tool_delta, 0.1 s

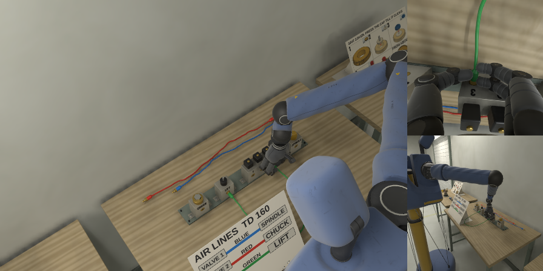R 165 1628 1090, -6 100 7, -76 0 -64, 6, tips 0 -16 158, 15 11 161, -15 13 159. Base. Camera 1675, -7 78 62, 100 9 0

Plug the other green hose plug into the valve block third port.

R499500500500500500517t500492502i500511499m500509501 B500500500
